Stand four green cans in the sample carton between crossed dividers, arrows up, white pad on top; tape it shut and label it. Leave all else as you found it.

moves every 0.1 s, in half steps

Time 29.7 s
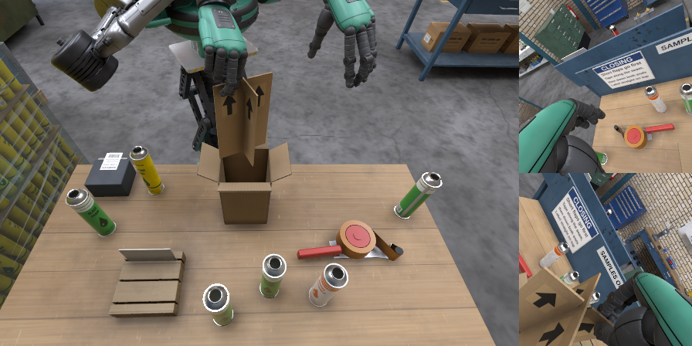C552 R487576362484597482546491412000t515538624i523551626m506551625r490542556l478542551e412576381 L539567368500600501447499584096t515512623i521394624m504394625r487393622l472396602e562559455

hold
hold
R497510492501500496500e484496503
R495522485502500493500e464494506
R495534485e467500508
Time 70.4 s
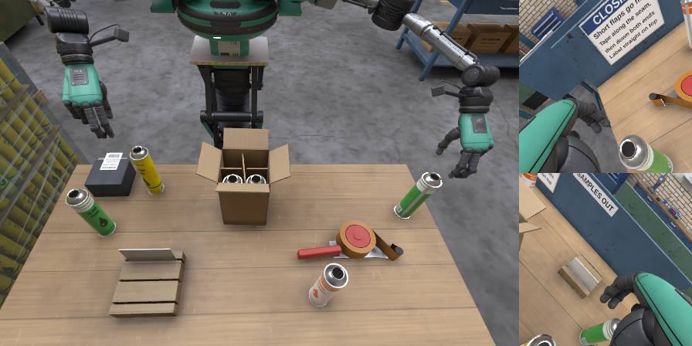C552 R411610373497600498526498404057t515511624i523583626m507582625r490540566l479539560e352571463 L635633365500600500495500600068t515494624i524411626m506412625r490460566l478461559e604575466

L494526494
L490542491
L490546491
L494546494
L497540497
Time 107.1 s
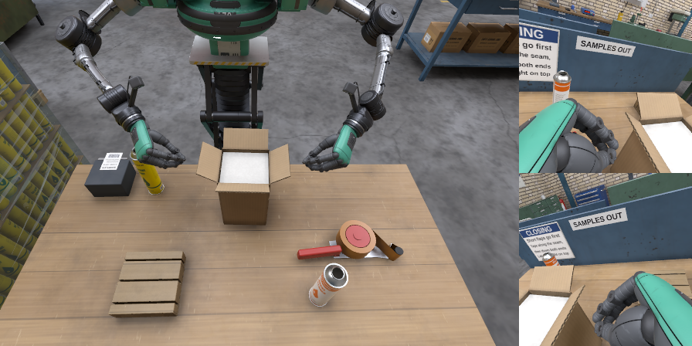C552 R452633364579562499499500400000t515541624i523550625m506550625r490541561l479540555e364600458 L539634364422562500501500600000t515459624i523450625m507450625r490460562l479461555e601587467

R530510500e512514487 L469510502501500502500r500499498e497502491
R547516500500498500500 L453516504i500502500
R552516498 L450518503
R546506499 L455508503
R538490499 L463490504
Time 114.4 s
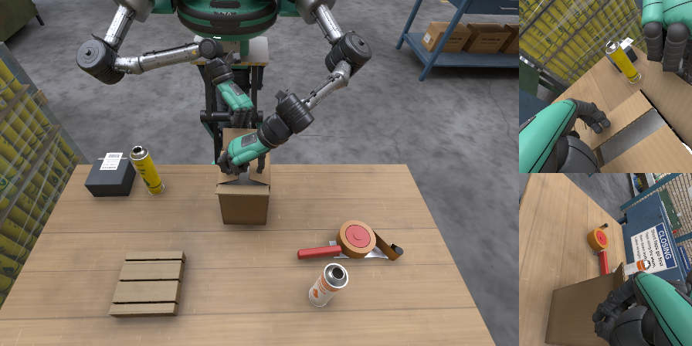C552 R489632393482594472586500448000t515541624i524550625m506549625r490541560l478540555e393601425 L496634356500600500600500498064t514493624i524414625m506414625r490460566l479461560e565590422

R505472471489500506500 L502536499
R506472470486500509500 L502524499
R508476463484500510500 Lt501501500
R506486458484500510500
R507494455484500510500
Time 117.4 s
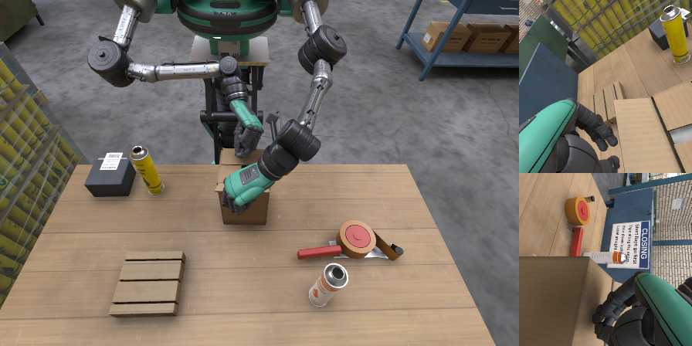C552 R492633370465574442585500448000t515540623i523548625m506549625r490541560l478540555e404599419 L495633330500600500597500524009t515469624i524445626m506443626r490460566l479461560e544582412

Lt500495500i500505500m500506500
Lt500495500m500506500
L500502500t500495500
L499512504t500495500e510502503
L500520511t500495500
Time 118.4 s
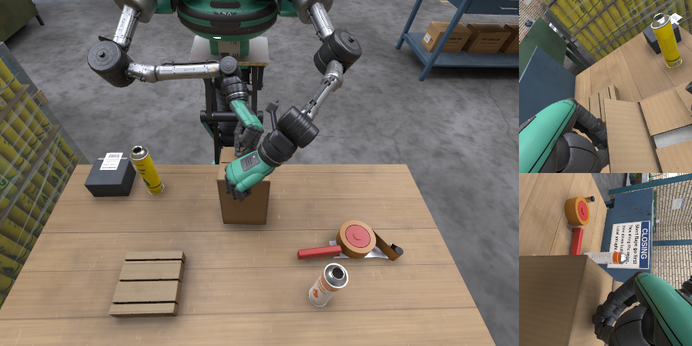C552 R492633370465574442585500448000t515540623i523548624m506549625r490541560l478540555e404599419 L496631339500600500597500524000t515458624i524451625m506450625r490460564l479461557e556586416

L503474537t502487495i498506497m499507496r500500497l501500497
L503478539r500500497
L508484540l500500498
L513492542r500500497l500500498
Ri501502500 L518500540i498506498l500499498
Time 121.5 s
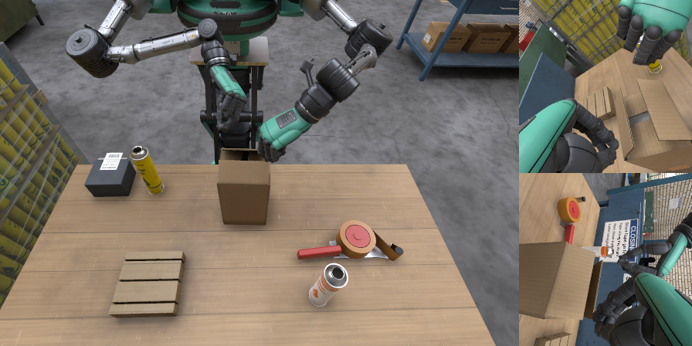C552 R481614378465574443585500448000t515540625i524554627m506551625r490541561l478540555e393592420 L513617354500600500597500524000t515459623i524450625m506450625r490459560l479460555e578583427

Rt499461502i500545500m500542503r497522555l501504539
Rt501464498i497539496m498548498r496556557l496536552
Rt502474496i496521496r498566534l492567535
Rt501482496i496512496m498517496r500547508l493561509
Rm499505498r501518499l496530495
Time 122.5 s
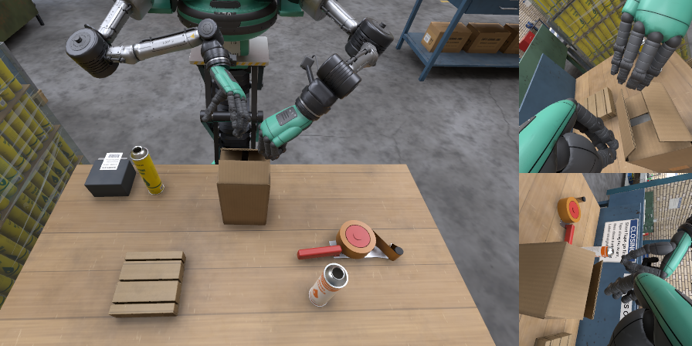C552 R481614378465574443585500448088t515496624i521597626m504600625r487601621l472600604e393592420 L514614354500600500597500524000t515458624i524450625m506450625r490459560l479460555e579582427

Rt500512500i500489500m500487500r500488500l500491504 L498456501
Rt500512500i500487500m500488500r500488500l500490503 L498476501
Rt500512500m500488500r500488500l500489502 L500486500
Rt500512500i500489500m500488500r500488500l500489501 L500492500
Rt500501500i501500500m500496500r500493500l500493500
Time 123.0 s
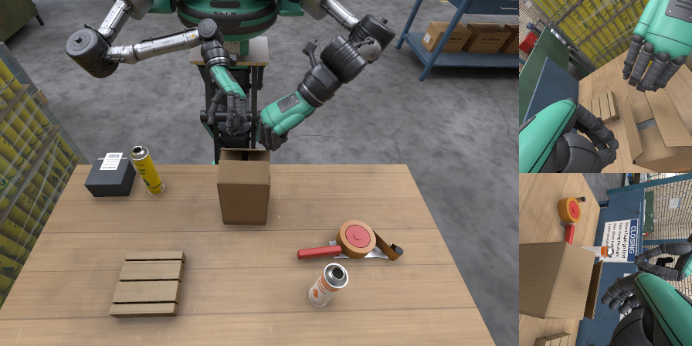C552 R481614378465574443585500448052t515513625i521580625m504580625r487581621l472584609e393592420 L513607354500600500597500524000t515458624i524450625m506450625r490459560l479460555e578580426

Rt500504500i500497500r500494500l500493500
Rt500499500i500498500m500498500r500498500l500498500
Rt500503500i500495500m500495500r500496500l500496500
Rt500504500i500495500 Lm500501499
Rt500505500m500496500 B500501499
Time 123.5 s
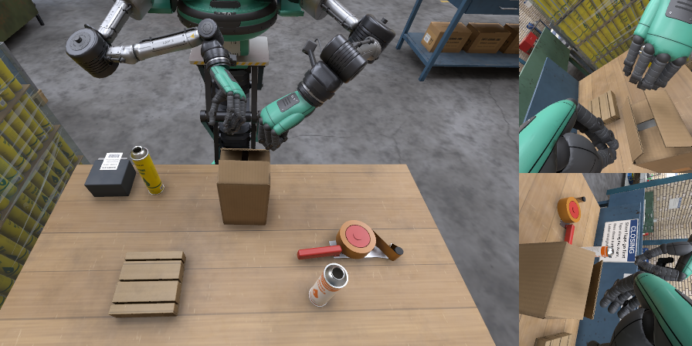C552 R481614378465574443585500448044t515516625i521575625m504575625r487575622l472577609e393592420 L513607354500600500597500524000t515458624i524450625m506450625r490459560l479460555e578580426

Rt500503500m500499500 B499505498
Rt500508498i500495499m500497499 Lt501498499 B498512495
Rt500501500i500499500m499500500 L504500501 B498519493
Ri500501500 Lt500497499m500502499 B497525490
B496531488
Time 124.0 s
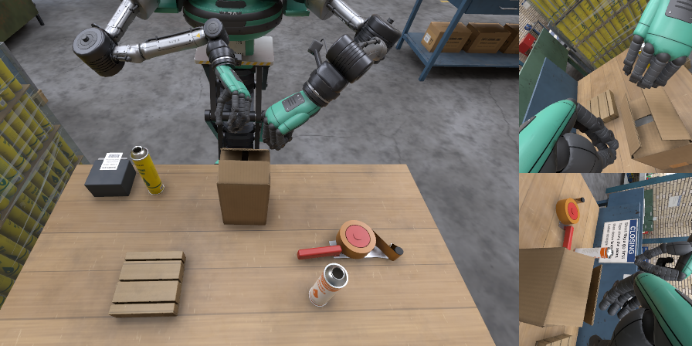C552 R485614379464574443584500446036t515521624i521572625m504573625r487574622l472576609e399592422 L517607354500600500597500522000t515458624i524450625m506450625r490459560l479460555e584580425

B495536485
Rm501500500 B495541483
B495545482
B494549480
B494552479
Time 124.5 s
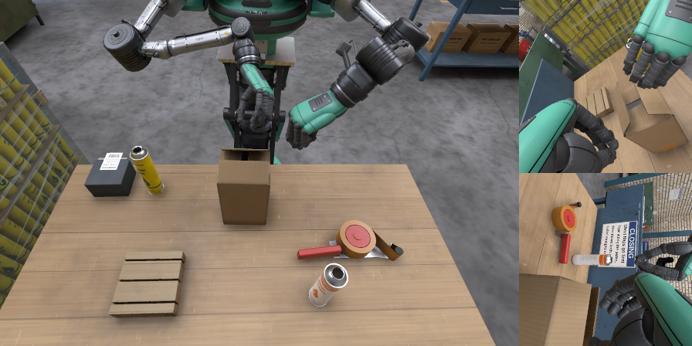C552 R500614381461574446581500442038t515520625i521574625m504573625r487574622l472576609e416592430 L530607355500600500599500517000t515458624i524450625m507450625r490459560l479460555e601580422

Lt501498499 B493555478
B493557477
B493558476
B494558476
Lt500497499 B494557477
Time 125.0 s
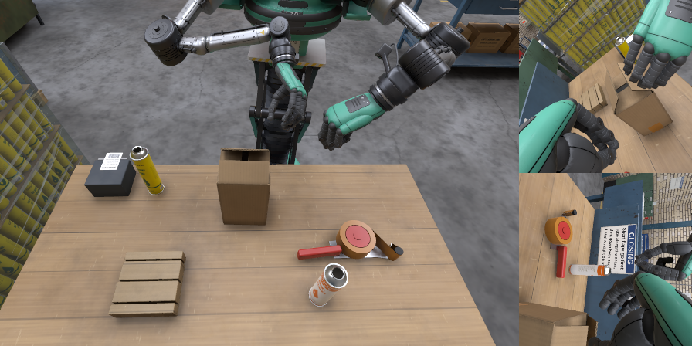C552 R520614383456574449576500435038t515520625i521574625m504573625r487574622l472576609e441592438 L549607355500600500600500508000t515459624i524450625m507450625r490459560l479460555e624580415

R499500498 B493556477
B493554478
B494552479
B494549481
B494545482
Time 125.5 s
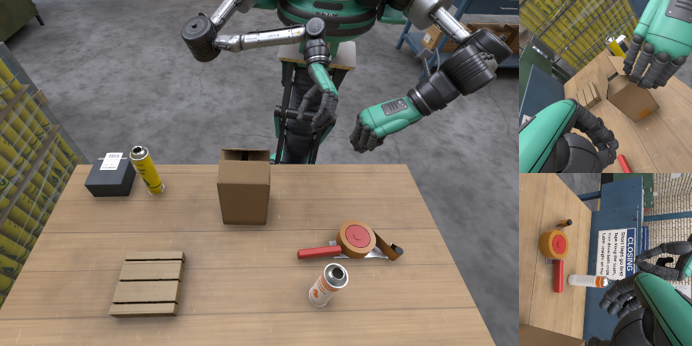C552 R540614384453574452571500429038t515520625i521574625m504573625r487574622l472576609e464592445 L566607353500600500600500501000t515458624i524450625m507450625r490459560l479460555e645580408

B495540484
B496534486
B497529488
B497523490
B498517493
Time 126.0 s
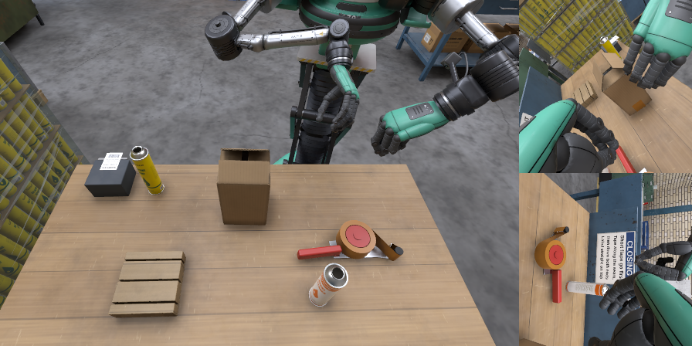C552 R552614383450574455567500426038t515520625i521574625m504573625r487574622l472576609e479592448 L576607351500600500600500496000t515458624i524450625m507450625r490459560l479460555e658580402

B498510496
hold
hold
hold
hold
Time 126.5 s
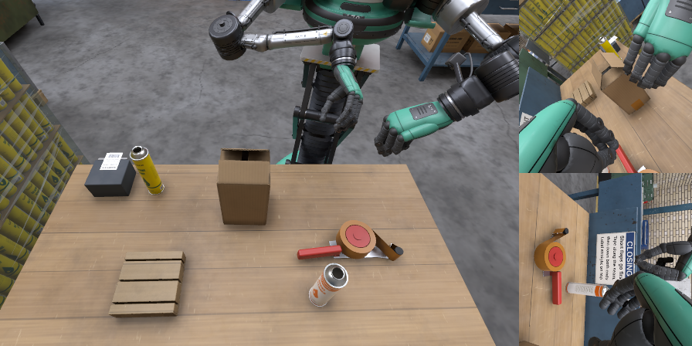C552 R553614383450574455567500426038t515520625i521574625m504573625r487574622l472576609e481592448 L577607351500600500600500495000t515458624i524450625m507450625r490459560l479460555e660580401

hold
hold
hold
hold
hold
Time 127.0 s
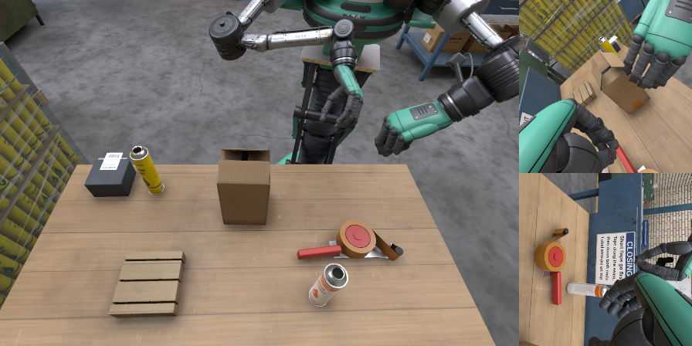C552 R553614383450574455567500426038t515520625i521574625m504573625r487574622l472576609e481592448 L578607351500600500600500495000t515458624i524450625m507450625r490459560l479460555e660580401

hold
R500508500e503518503 L500508500e496516499
R500518500e506542504 L500520500e494536500
R500534500e510562503 L500534500e491556499
R500542500e509572501 L500542500e490566497
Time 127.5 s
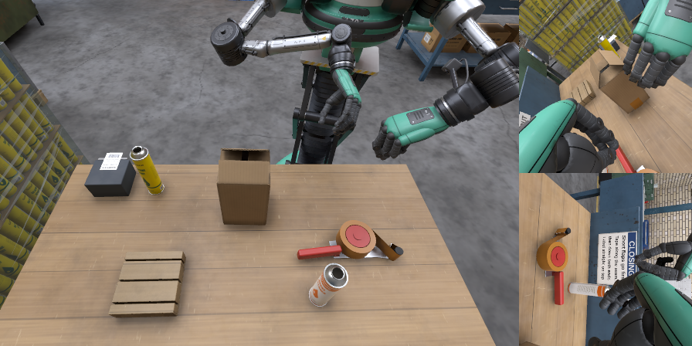C552 R553618383450574455567500426038t515520625i521574625m504573625r487574622l472576609e482599449 L578611351500600500600500495000t515458624i524450625m507450625r490459560l479460555e659586401

R500552500e510578503 L499552498e492570496
R500558500e508578504 L500560500502500499500e493572498
R500552500500500500500e507570502 L500552500e495564498
R500544500e506562498 L500546500e497558497
R500542500e505560496 L500542500e498554494
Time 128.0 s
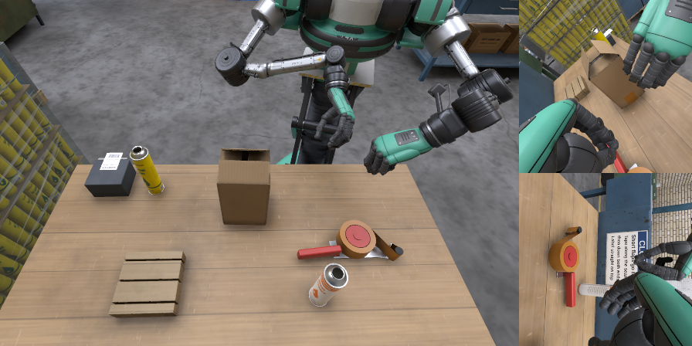C552 R553631383450575456567500426038t515520625i521574625m504573625r487574622l472576609e484617450 L578624351500600501600500495000t515458624i524450625m507450625r490459560l479460555e658603400

R500546500e505562496 L500544500e498558494
R500546500e505564496 L500544500e498558494
R500542500e506560494 L500542500e498556494
R500540500e506560494 L500542500e500554494
R500540500e506560494 L500542500e499554492
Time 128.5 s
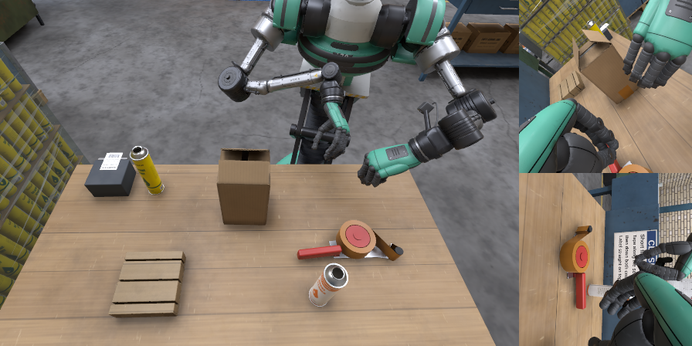C552 R553643383450574455567500426038t515520625i521574625m504573625r487574622l472576609e485633449 L578636350500600501600500495000t515458624i524450625m507450625r490459560l479460555e658617399

R500542500e506562494 L501542502e499556492
R500542500e506562494 L501542502e499558492
R500544500e508564493 L500544500e497558492
R500542500e508566493 L500544500e497558492
R501540502e510566492 L498540501e497558491
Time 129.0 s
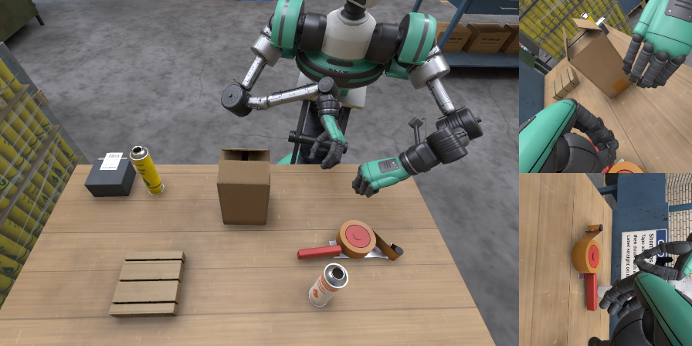C552 R553654383450575456567500426038t515520625i521574625m504573625r487574622l472576609e487649447 L578647350500600501600500495000t515458624i524450625m507450625r490459560l479460555e657632397

R501534502e513566489 L499532503e496556489
R501522502e514560486 L501520502e496548489
Re514538493 L501506502498500501500e495530493
hold
hold
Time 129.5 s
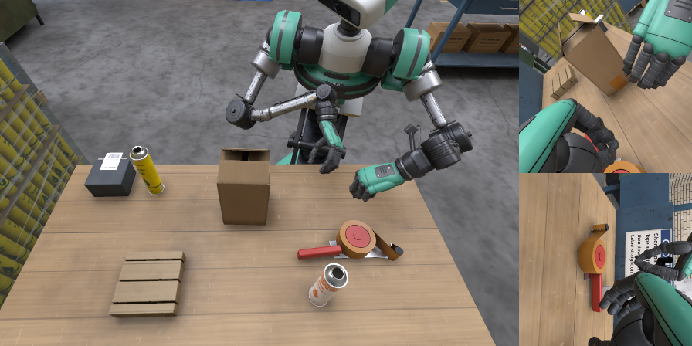C552 R553659383450575455567500426038t515520625i521574625m504573625r487574622l472576609e490661445 L577651350500600500600500495000t515458624i524450625m507450625r490459560l479460555e657642395

hold
hold
hold
R503502480502506493500 L538502489
R508500461505512485500 L575502478
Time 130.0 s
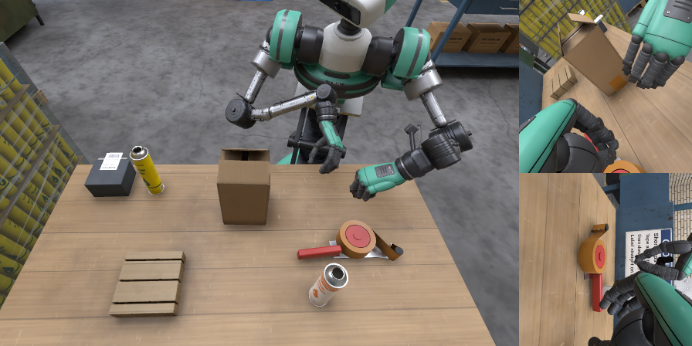C552 R553659382451575456566499425038t515520625i521574625m504573625r487574622l472576609e491661445 L579651350500600500600500495000t515458624i524450625m507450625r490459560l479460555e658641396

R512500438509520478500 L598502472
R516502426512524474500 L594502471
R516502420513526472500e546494462 L581500476
R514502421513526470500e530476458 L565500481
R512502419510526469500e516460454 L546500486
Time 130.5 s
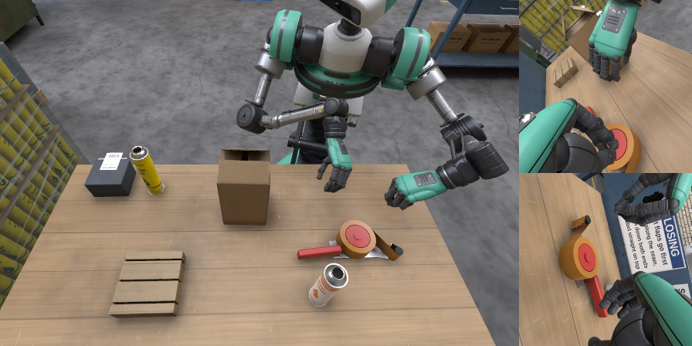C552 R558660365462589474549496413038t515520625i521574625m504573625r487574622l472576609e501659436 L601651344500600500600500495000t515458624i524450625m507450625r490459560l479460555e669639400

R512502419511526471500e519462457 L533500491
R514502419511526471500e535474462 L521500495
R514502419511526471500e546480467 L512502498
R514502419510526469500 L504502499
R513502421511526471500
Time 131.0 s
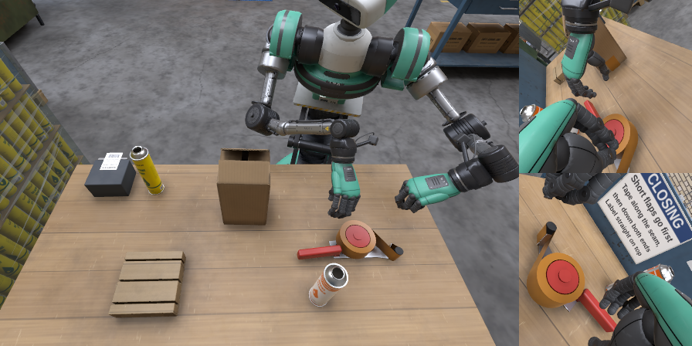C552 R562661345482598491527496404038t515520625i521574625m504573625r487574622l472576609e510651427 L607652343500600500600500495000t515458624i524450625m507450625r490459560l479460555e671639401

R512502432508524474500e534466471
R508502444505518479500e517462475
R505500460504514486500e506466481
R503500471502510489500e505474485
R502500482502506493500e499484490
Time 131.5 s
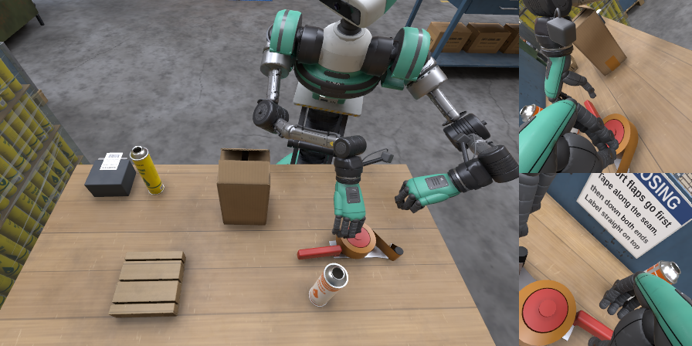C552 R565661332498600500511500401038t515520625i521574625m504573625r487574622l472576609e516643421 L606652343500600500600500495000t515458624i524450625m507450625r490459560l479460555e670638401

R500500489501504496500e495488493
hold
hold
hold
hold
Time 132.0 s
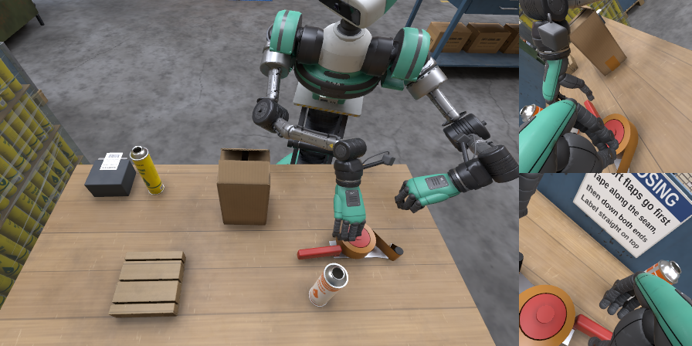C552 R565661331500600500510500400038t515520625i521574625m504573625r487574622l472576609e515641420 L606652343500600500600500495000t515458624i524450625m507450625r490459560l479460555e670639401

hold
R495516493500496500500t500501500i500499500m500499500r500499500l500499500e491494499
R490534484500492500500e485492499
R483552476500488500500e488498502
R482562474499488498500e497506503 L500500500
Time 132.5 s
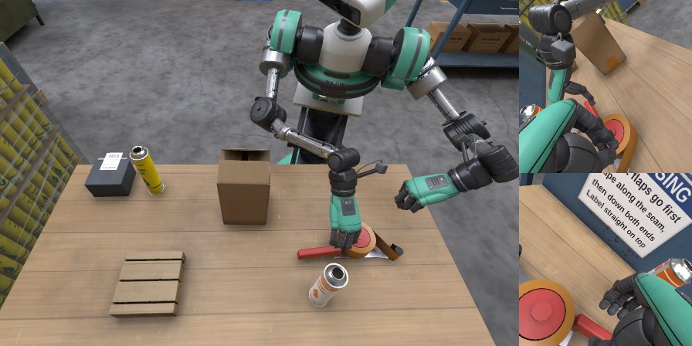C552 R563668327499600500516500401036t515521625i521573625m504573625r488573622l472575609e514640420 L606652343500600500600500495000t515458624i524450625m507450625r490459560l479460555e670639401

R484560478499490498500e499510504
R488554485500492500500e504512505
R495548493
R499544498
R500542500
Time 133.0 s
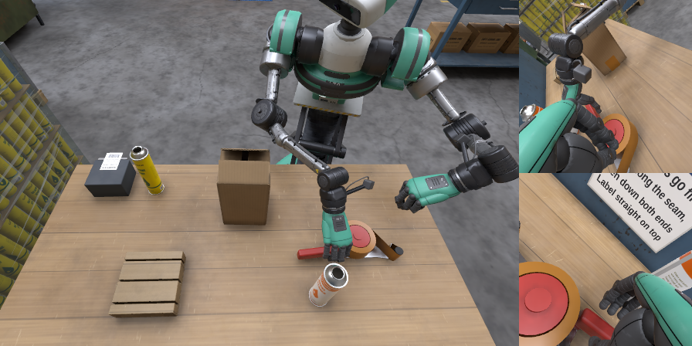C552 R561682324500600500520501402036t515521625i521573625m504572625r488573621l472575609e515643421 L606652343500600500600500495000t515458624i524450625m507450625r490459560l479460555e670638401

R500540500t500503500i500498500m500497500r500497500l500497500
R501528502t500505500i500496500m500495500r500495500l500495500
R501514502t500505500i500495500r500495500l501495500
Rt500505500i500496500m500495500r500495500l501495500
R500500500t500505500i500495500m500495500r500495500l500495500
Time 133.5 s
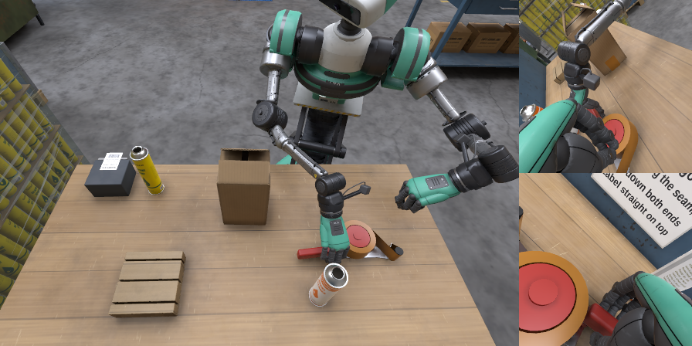C552 R561687324500600500520500402025t515527625i521568625m504567625r488567622l473569609e515645422 L606652343500600500600500495000t515458624i524450625m507450625r490459560l479460555e670638401

R500500500t500505500i501500500m500495500r500495500l500495500
Rt500505500i500501500m499500500r500495500l500495500
Rt500505500r500495500l500495500
Rt501511496i499493498m500496498
Rt502524490i499485496m501492497r500496499
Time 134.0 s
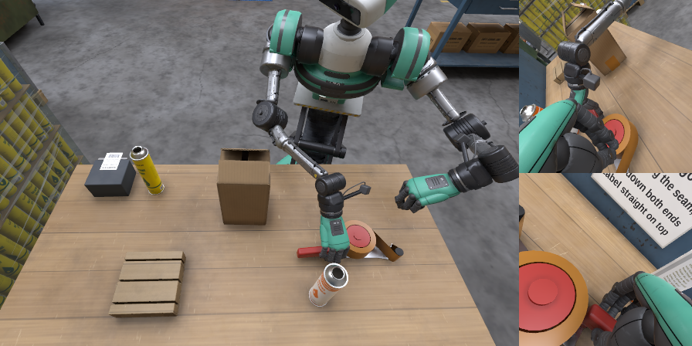C552 R561687324500600500520500402018t516532624i521566625m504564625r487562622l472562609e515645422 L606652343500600500600500495000t515458624i524450625m507450625r490459560l479460555e670638401

Rt504533484i499481494m501489496r501494498
Rt503532485i500483495
hold
hold
Ri499483494
hold
hold
R500498500
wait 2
R506478500e494486494
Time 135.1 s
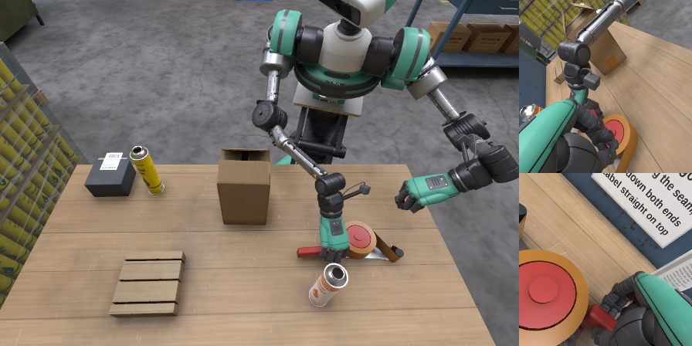C552 R561687324500600500520500402016t516533624i520565625m504563625r488561622l472561609e515645422 L606652343500600500600500495000t515458624i524450625m507450625r490459560l479460555e670638401

R511460502e490474489
R515448501e492472488
R516448503e500476489
R520444503e502474489
R524440502e498460484
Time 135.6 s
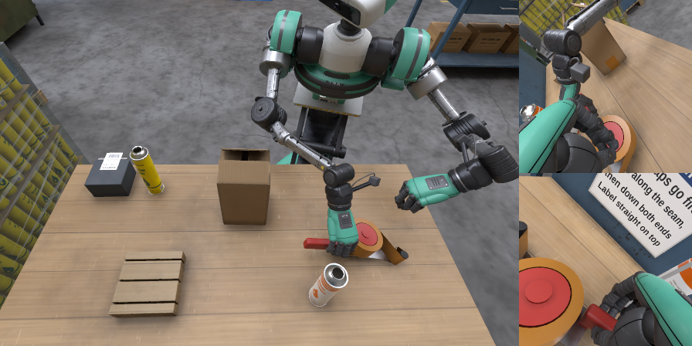C552 R565676325499600500520500402016t517533624i520565625m504563624r488560621l472561609e514640420 L606652343500600500600500495000t515458624i524450625m507450625r490459560l479460555e670638401

R529438503e497450480
R534440505501500497500e500444481
R538442506e505442483
R542446506e511440483
R544448506e516440484
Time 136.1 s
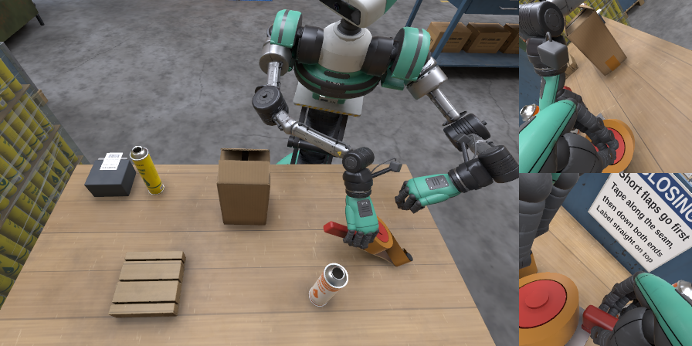C552 R574662326499600500520500402016t518533624i520565625m504562624r488560621l472561609e515626415 L606652343500600500600500495000t515458624i524450625m507450625r490459560l479460555e670638401

R546448505t500531486i500482494m500492498r500497499e519440487
R540444505e519438489
R534438505e519436493
R520428503e516432497
R514424504e513432500
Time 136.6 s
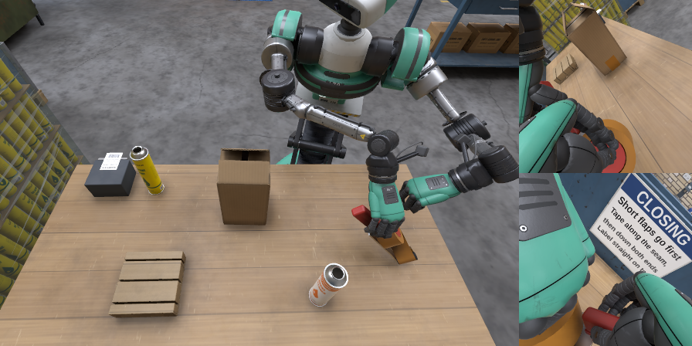C552 R583648327500600500520500402016t518533624i520565625m504562624r488559621l472561609e520610413 L607652343500600500600500495000t515458624i524450625m507450625r490459560l479460555e670638401

R507430502t499531486i500481493e508442504
R503442501e509460501
R502458499e506472504
R503468501e507478502
R503478501e505482502
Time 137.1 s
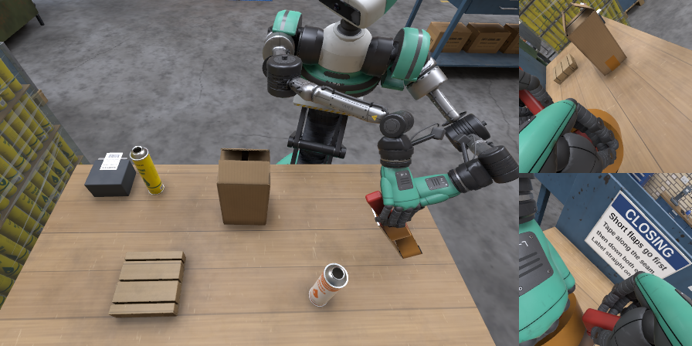C552 R584636327500600500520500402016t517533624i520565625m504562625r488560621l472561609e522600413 L606652343500600500600500495000t515458624i524450625m507450625r490459560l479460555e670639401

R501486502t499531485e499486504
hold
R498494501
hold
hold
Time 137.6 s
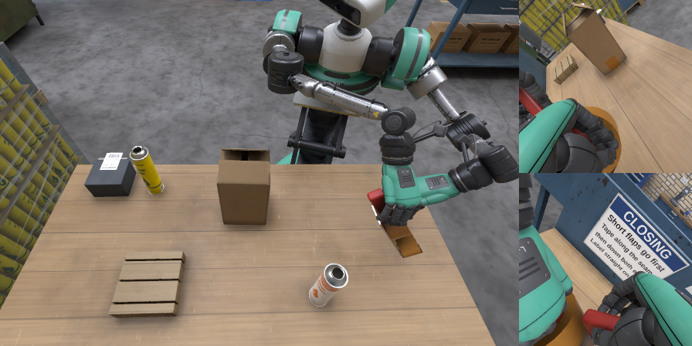C552 R584634327499600500520500402016t516532624i520564625m504562625r488560621l472561609e522598414 L607652343500600500600500495000t515458624i524450625m507450625r490459560l479460555e670638401

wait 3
R501494504
hold
hold
R499496503t499531486r500498500
Lt501497499
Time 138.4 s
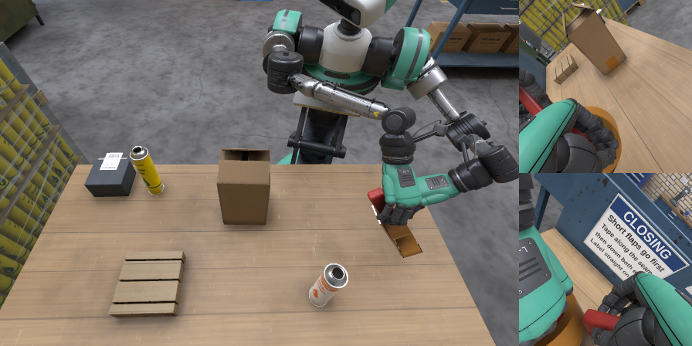C552 R584634327499600500520500402016t516532624i520564625m504562625r487560621l472561609e522598414 L607652343500600500600500495000t515459624i524450625m507450625r490459560l479460555e670638401

Lm499501500
R501496502501500497500r500496499 L505492502
L517482505
L525474506t500497499
L528474507
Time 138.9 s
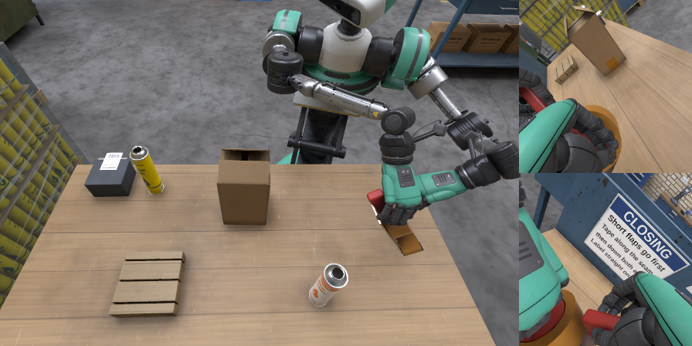C552 R584634327500600500520500402016t516532624i520564625m504563625r487561622l472561609e522598414 L610648343500600500600500495000t515458623i524450625m506450625r490459560l479460555e672637402

L535472520t501500500i500499500m500499500r500500501l500500501
L542470540t501511501i501489502m501488501r500500502l500500502
L547468555t501523501i501477501m501474502r500499503l500501504
L548468564t499525501i500472501m500474500r500499503l500501504
L549468567t499517500i499482499m500483499r500500502
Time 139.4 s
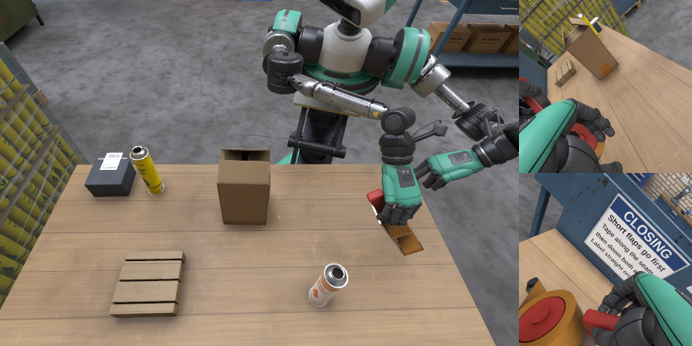C552 R584634328500600500520500402016t516532624i520564625m504563625r487561622l472561609e522598414 L621641355500600500600500495040t515480625i524425627m506425626r490458564l479461559e682634409

L551470567
L545472562r500501501e557460558
L538476552
L529480541r500501501
L521486529r500501501
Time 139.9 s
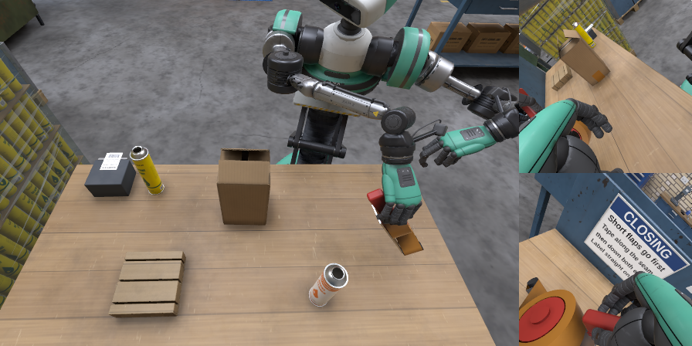C552 R584634328500600500520500402016t516532624i520564625m504563625r487561622l472561609e522598414 L630635368500600500600500495048t515485624i523422626m506422625r490459565l478461559e694626423

L513492519
L507496513
L505498507
hold
L501498502
hold
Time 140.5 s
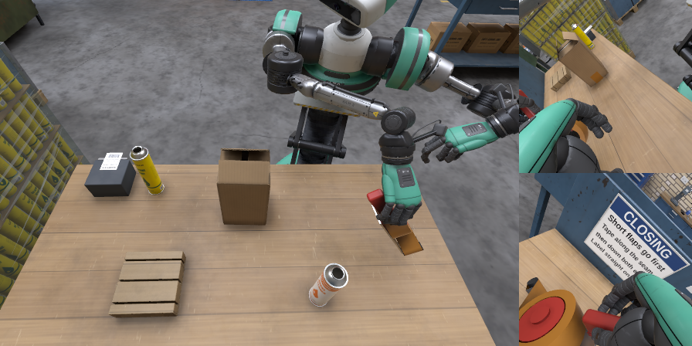C552 R584634327500600500520500402016t516532624i520564625m504563625r487561622l472561609e522598414 L632634370500600500600500495048t515485624i523422626m506422625r490460566l478461559e695627425

hold
R501494502 L501498502
R501482502e504506501 L501488502e498492501
R501464504t498531486m500493498e512508504 L501470504e495484498
R499446504498500501500e522500507 L501450504498500501500e490474495
R499438504e527488512 L499442504e487468494
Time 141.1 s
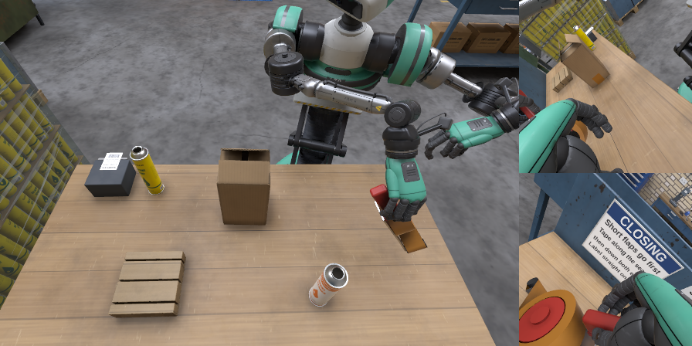C552 R584628328500600500520500402016t515532624i520564625m503563625r487561622l472561609e524599414 L632629370500600500600500495048t515485624i523422626m506422625r490460566l478461559e694624425

R501444504e530480513 L499446504e488464496
R501454502e528474513 L499454503e490464497
R500458500e526474514 L500458500e490464497
R499460498501500497500e528472513 L499460498e491466499
R500464500e528474513 L497466499e491468499
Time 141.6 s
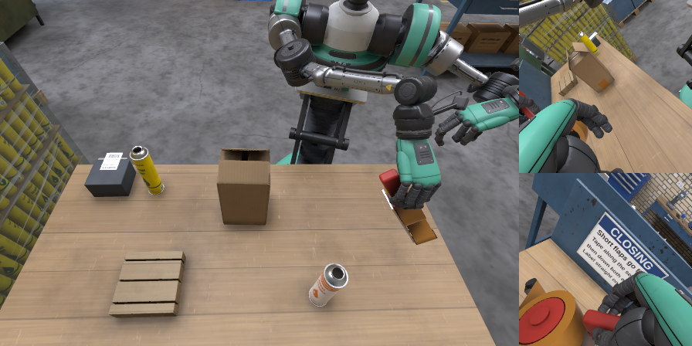C552 R584616328500600500520500402016t515532624i520564625m503563625r487561622l472561609e531592418 L632616370500600500600500495048t515485624i523422626m506422625r490460566l478461559e692615424

R500476500e526478514 L498476501e491472503
R500492500e520496508 L500490500501500497500e492488503
hold
R500504500502500499500
hold
